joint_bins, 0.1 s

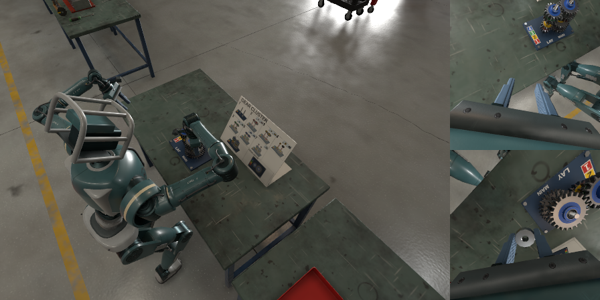R joints 105 27 -99 105 -78 85 -67, 416 -66 184, 0 -1 -100, 59 81 0, 36. L joints 108 104 -90 116 -67 85 -36, 340 410 240, 30 -39 -87, -78 -62 1, 43. Torso joints 329. Base. Camera -49 -707 1213, 44 42 -80, 68 -73 -1

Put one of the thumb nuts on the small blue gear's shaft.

126 116 132 114 128 131 97 2 128 128 128 128 128 128 128 99 128 128 128 128
